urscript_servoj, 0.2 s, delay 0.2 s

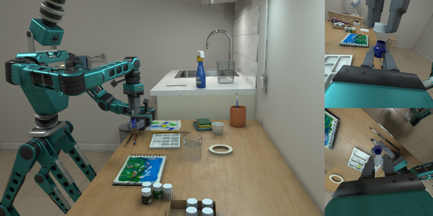R joints 82 23 -78 86 -98 99 -165, 489 -81 152, 0 0 -100, -73 68 0, 27. L joints 38 2 -32 53 -69 76 -95, 481 -92 78, -17 -98 0, -98 17 0, 28. Torso joints 136. Camera 796 -1256 451, -15 96 -24, 99 14 -5
servoj([1.4384, 0.4070, -1.3638, 1.5095, -1.7037, 1.7199, -2.8830]) # right
rq_move(180) # right
servoj([0.6547, 0.0338, -0.5670, 0.9186, -1.1958, 1.3273, -1.6588]) # left
rq_move(179) # left
set_torso([0.136])

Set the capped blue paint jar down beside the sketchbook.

servoj([1.4223, 0.4306, -1.3696, 1.5403, -1.7119, 1.7080, -2.8763]) # right
rq_move(193) # right
servoj([0.6533, 0.0342, -0.5667, 0.9209, -1.1961, 1.3257, -1.6580]) # left
rq_move(255) # left
